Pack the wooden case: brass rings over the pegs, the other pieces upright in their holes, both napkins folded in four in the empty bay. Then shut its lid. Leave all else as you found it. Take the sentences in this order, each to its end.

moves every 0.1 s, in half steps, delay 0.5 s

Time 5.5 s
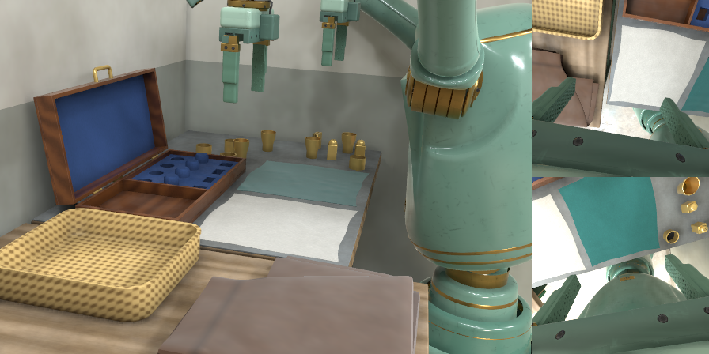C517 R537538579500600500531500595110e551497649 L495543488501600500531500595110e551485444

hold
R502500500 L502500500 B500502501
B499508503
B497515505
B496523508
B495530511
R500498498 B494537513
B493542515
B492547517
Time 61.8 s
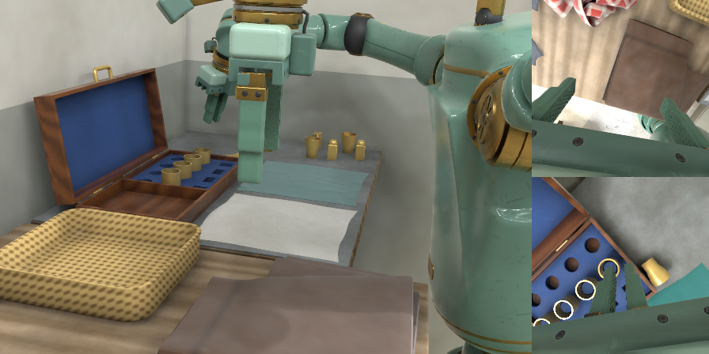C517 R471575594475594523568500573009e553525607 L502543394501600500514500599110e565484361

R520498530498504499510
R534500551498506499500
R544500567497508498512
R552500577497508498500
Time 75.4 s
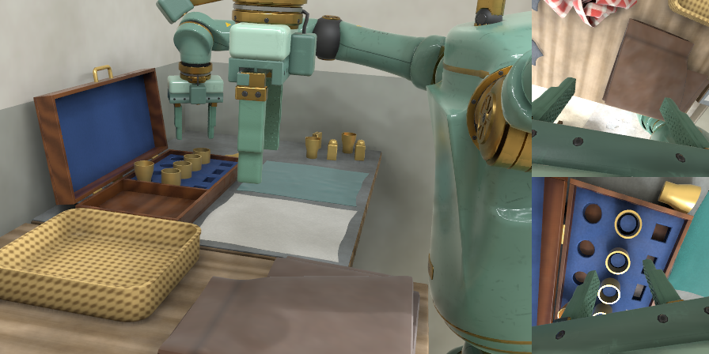C517 R467581577501599510598497519062e536526593 L502543394501600500514500599110e565485361

R539500545492532497500
R538504542492532497500
R537510541495532496500
R532522540497520498500
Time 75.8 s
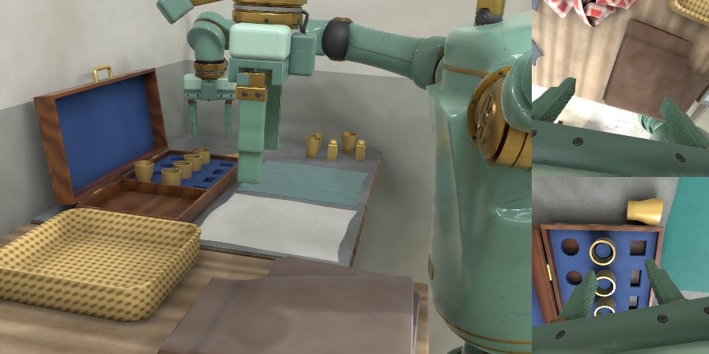C517 R475581587505600505600495496066e543527600 L502543394501600500514500599110e565485361

R529534538498508499503
R524534531
R517526521
R508514509
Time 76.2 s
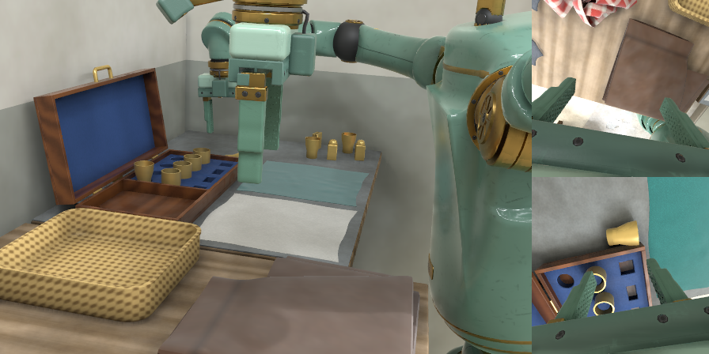C517 R482582596508600498596492473066e550529605 L502543394501600500514500599110e565485361

hold
R502500501
hold
hold
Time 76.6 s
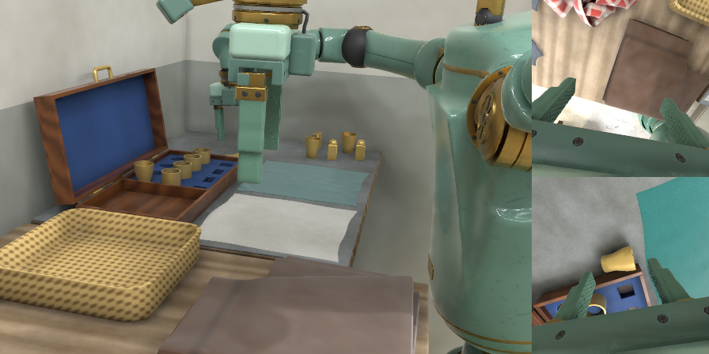C517 R487589602508600497595491470069e555532608 L502543394501600500514500599110e565485361

hold
R498508499500500500497
R498518499
R498532499
R498540499
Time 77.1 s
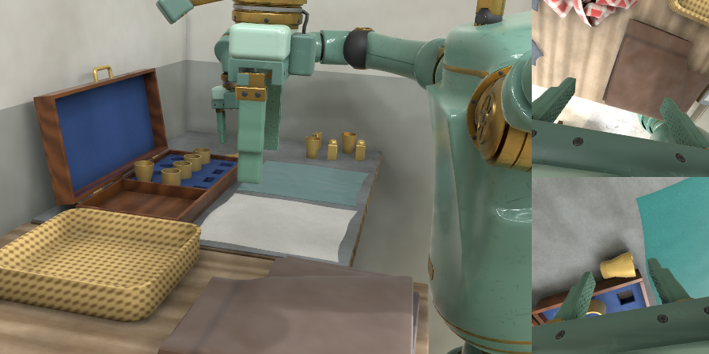C517 R487590603508600497595491470069e555532609 L502543394501600500514500599110e565484361

R500542497
R501536498
R503528500
R502520501
R500510500
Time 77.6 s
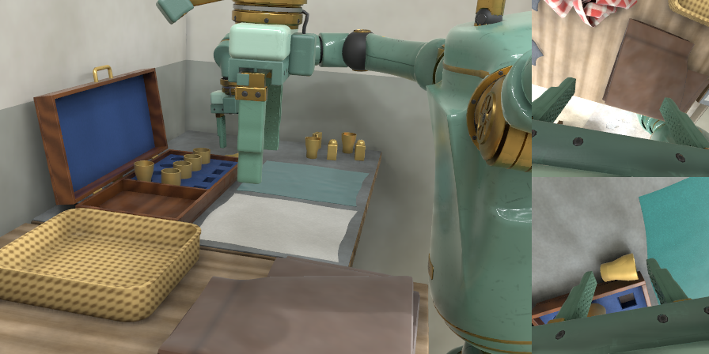C517 R487594602508600497595491470066e554535608 L502543394501600500514500599110e565484361

hold
hold
hold
R503498500500500500497
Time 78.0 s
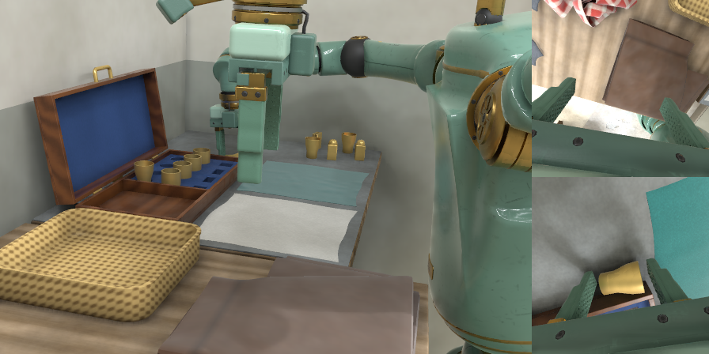C517 R487602602508600497595491470066e554538608 L502543394501600500514500599110e565484361

hold
R500500500500500500497
R500500500500500500497
R500500500500500500497
R500498500500500500497
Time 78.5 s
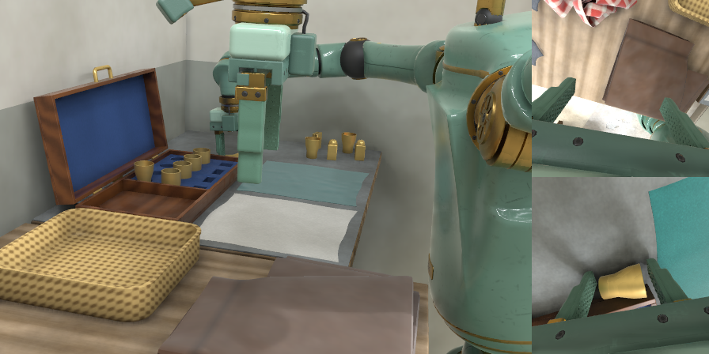C517 R487603602508600497595491470066e554538608 L502543394501600500514500599110e565484361

R500498500500500500497
R501498498500498500497
R503500500500498500497
R502500501500500500497
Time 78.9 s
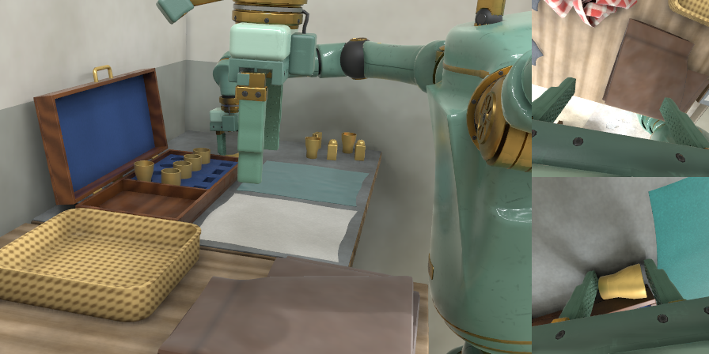C517 R487603602508600497595491470059e554538608 L502543394501600500514500599110e565484361

R502498501500502500497
R500498500500500500497
hold
hold
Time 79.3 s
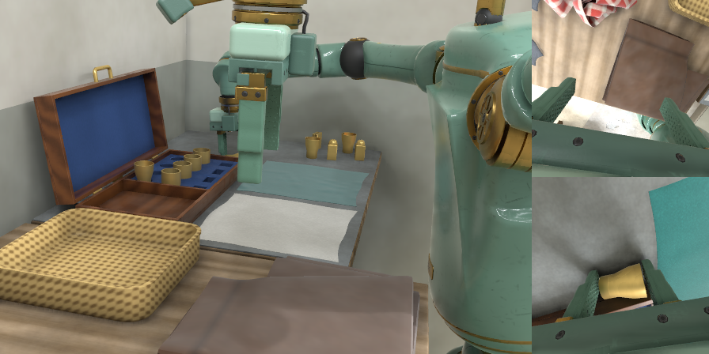C517 R487603602508600497595491471053e554538608 L502543394501600500514500599110e565484361

hold
hold
R504496508
R505492516
R506492525500496500500
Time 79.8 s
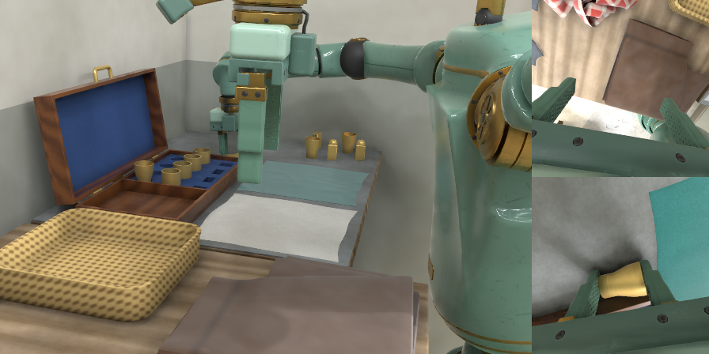C517 R487603602509600497595491470050e554538608 L502543394501600500514500599110e565484361

R505492526500490500500
R503494525500482500500
R501496518500476500500
R501498516500472500500
R502498514502470501500
R501498516502472501500
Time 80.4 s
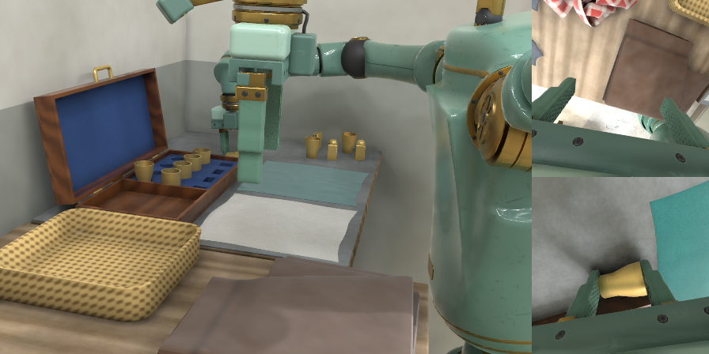C517 R487602606509600497596491472050e555537608 L502543394501600500514500599110e565484361

R501498516500472500500
R501498516500472500500
R501498516500472500500
R502500517500474500500
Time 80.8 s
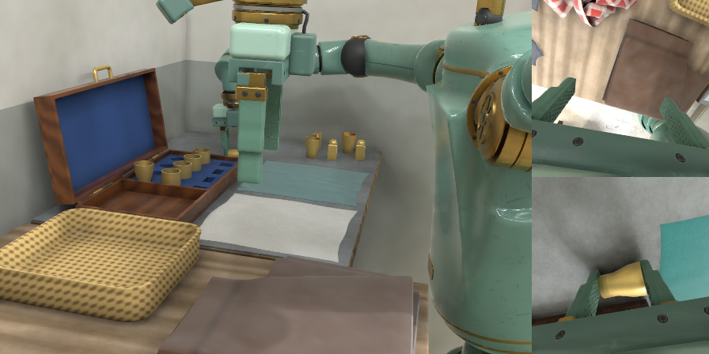C517 R488601610509600499599491490050e555537608 L502543394501600500514500599110e565484361

R501500516500474500500
R501498516500472500500
R500498513500472500500
R501498516500472500500
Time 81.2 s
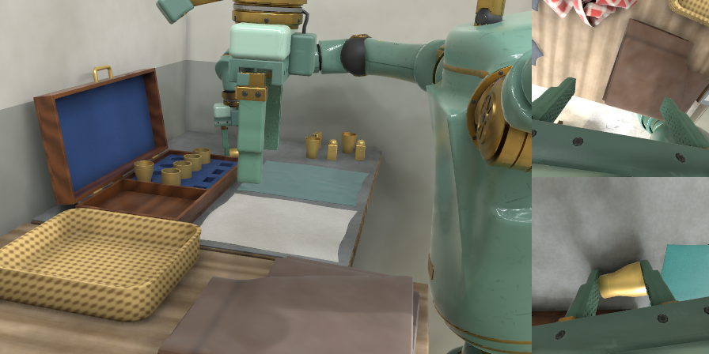C517 R488601613509600501599491510050e555536608 L502543394501600500514500599110e565484361

R501498516500472500500
R500498513500476500500
R501500508500480500500
R501504506500488500500
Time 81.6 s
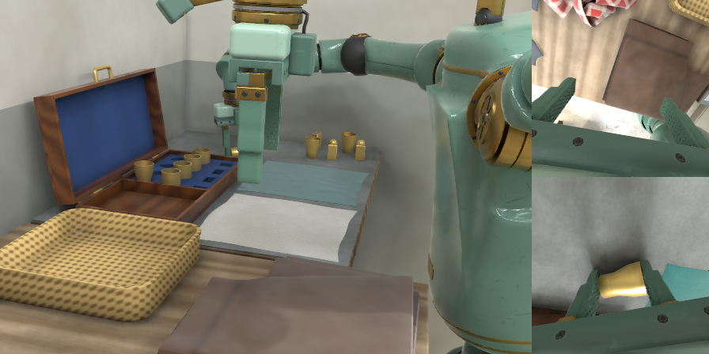C517 R488601616508600502595491530050e555536608 L502543394501600500514500599110e565484361

R502508504500494500500
R500506503
hold
hold
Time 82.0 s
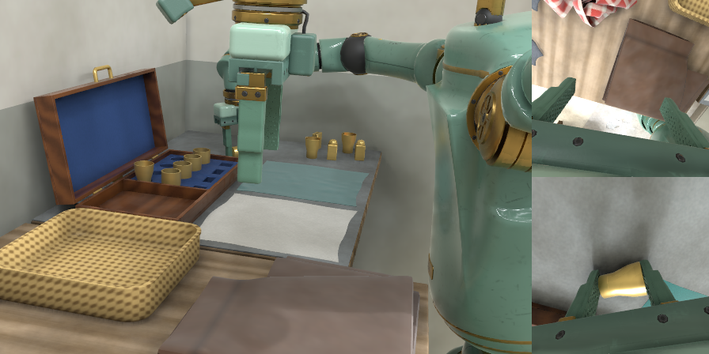C517 R488601619508600504588491547050e555535608 L502543394501600500514500599110e565484361

hold
R501498498500500500512
hold
hold
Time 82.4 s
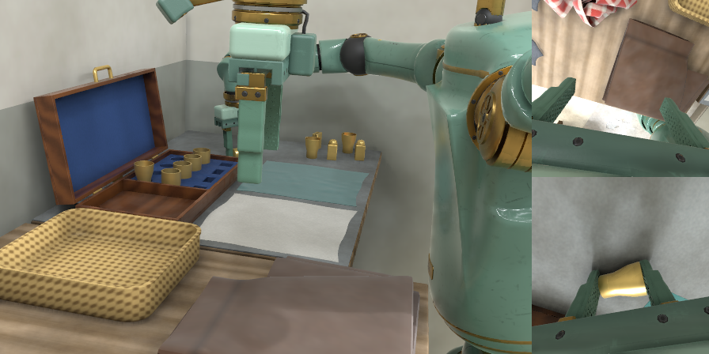C517 R488603620508600504586491551050e554536608 L502543394501600500514500599110e565484361

R502500501
hold
hold
hold
R500482500
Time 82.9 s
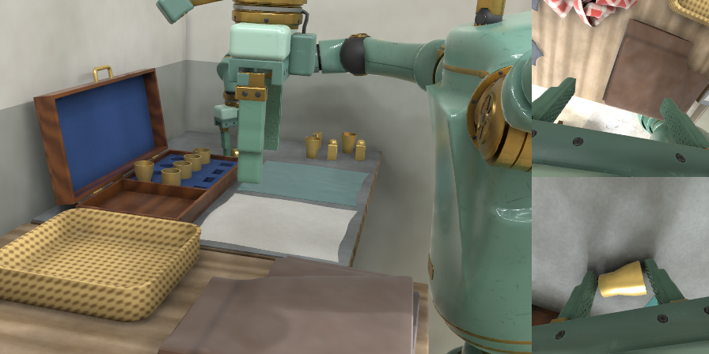C517 R488602620508600504586491551062e554536608 L502543394501600500514500599110e565484361

R500462500
R501438498
R507426500
R530432508504496505500
R555450517507494508497
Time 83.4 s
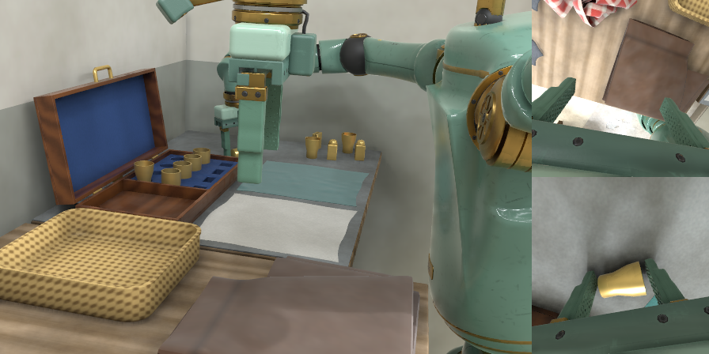C517 R488602620508600504586491550062e554536608 L502543394501600500514500599110e565485361

R576472523507494510500
R585486525507494510500
R587494524509492512500
R587496524509492512500
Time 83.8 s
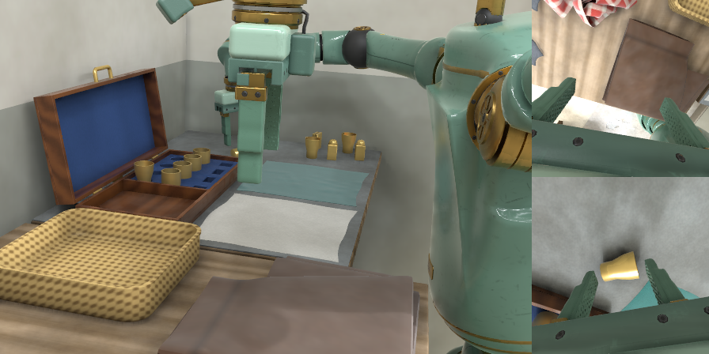C517 R488590620507600505586492551062e559530610 L502543394501600500514500599110e565484361

R586496526509492512500
R586496526509492512497
R579498522508494509500
R567498518507494508500
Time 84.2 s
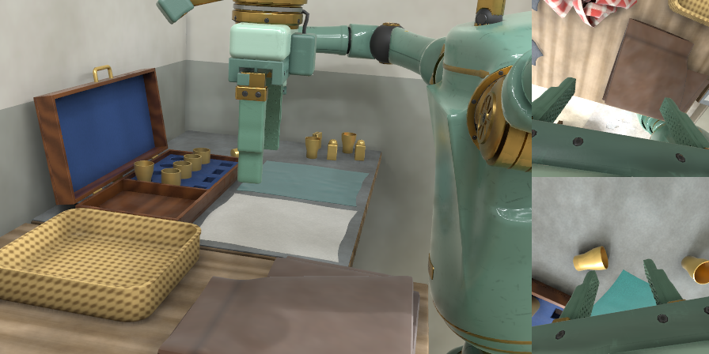C517 R504584625499599511584495554059e580531617 L502543394501600500514500599110e565485361

R550498513505496506500
R535498510504496505500
R518498506502498501500
hold
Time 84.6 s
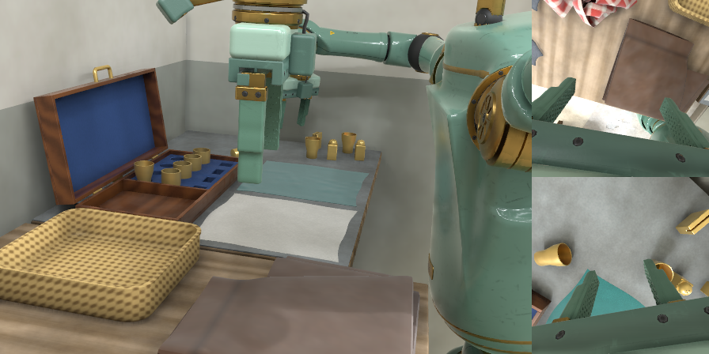C517 R522583630489598517581499559056e602536618 L502543394501600500514500599110e565485361

hold
hold
R504508498500500500497
R505520496
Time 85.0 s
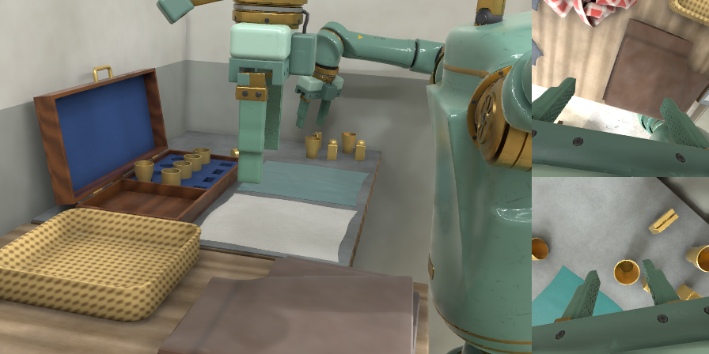C517 R531583633483597520579501562056e612538616 L502543394501600500514500599110e565485361

R504534498
R502542497
R502544497e503508500
R501538498e501510498 Le500504500
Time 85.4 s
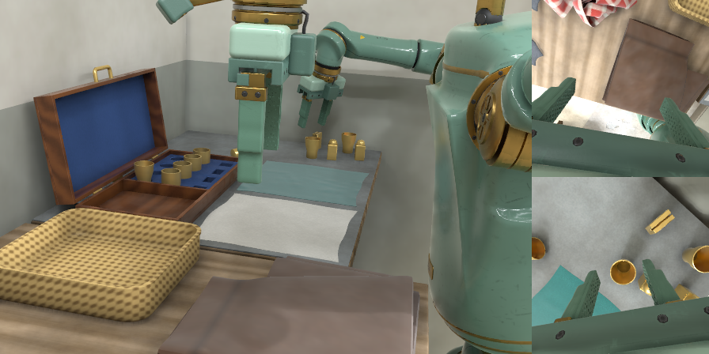C517 R531583633484597520579500562056e612538616 L502543394501600500514500599110e565484361

R500528500
R500518500
R503512500
hold
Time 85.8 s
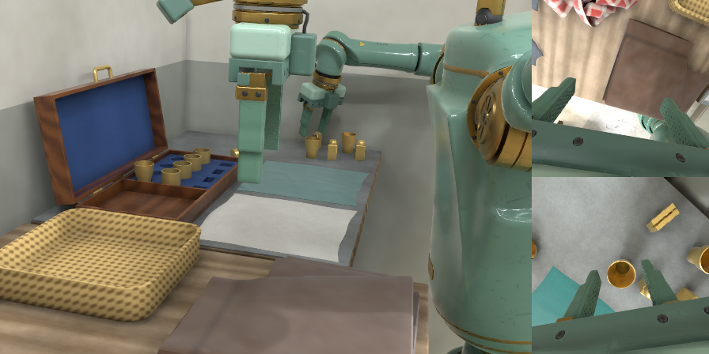C517 R532591632484597520579500562053e613539616 L502543394501600500514500599110e565485361

hold
hold
R501498498500500500497
hold
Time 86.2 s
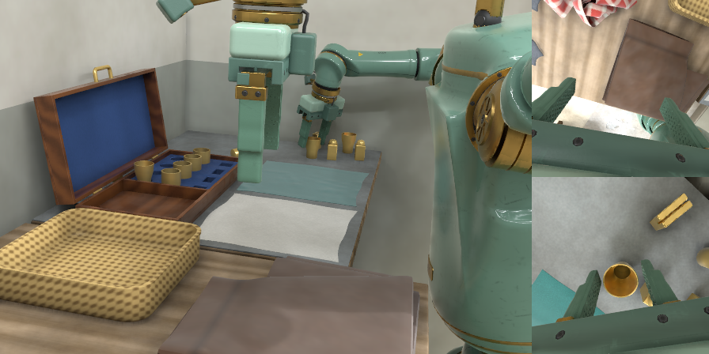C517 R532596632484597520579500562053e613540615 L502543394501600500514500599110e566485361

R500498500500500500497
hold
R500500500500500500497
hold
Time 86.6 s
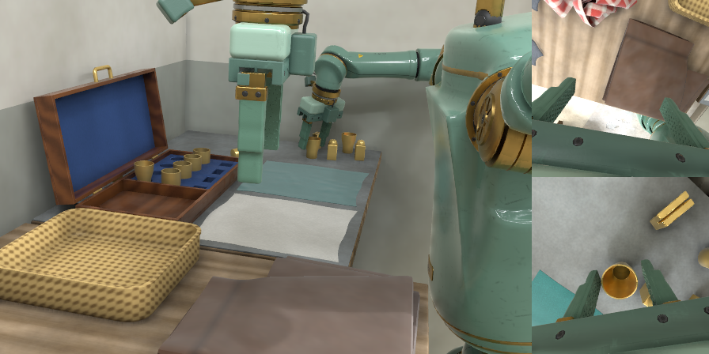C517 R532597632484597520579500562050e613540615 L502543394501600500514500599110e565485361

R500500500500500500497
hold
R503498500500500500497
hold
